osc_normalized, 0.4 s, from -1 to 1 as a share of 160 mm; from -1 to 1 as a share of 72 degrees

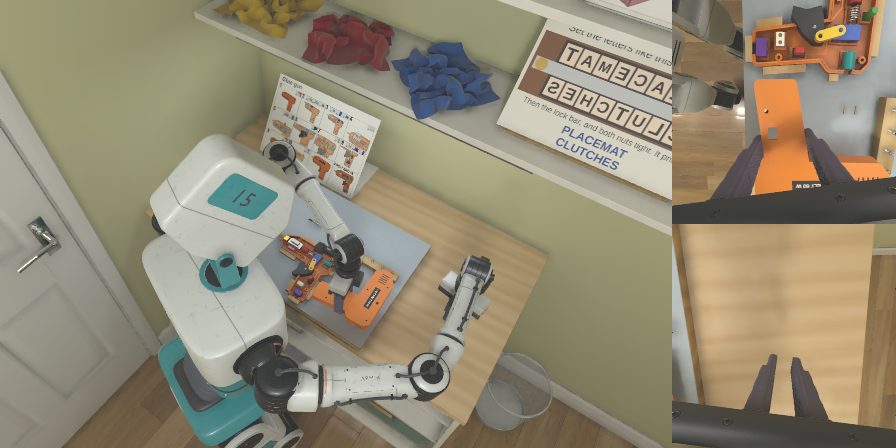R 590 -271 87, -1 0 -100, 18 -98 0, 22. L 373 -47 83, 0 0 -100, 86 51 0, 61. Base. Camera -85 -565 1342, 38 48 -79, 82 -58 4

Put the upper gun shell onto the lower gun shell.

[0.000, 0.000, 0.000, 0.000, 0.000, 0.000, 0.66, -0.044, 0.335, 0.006, 0.003, 0.004, 0.429, 0.18, 0.000, 0.000, 0.000]
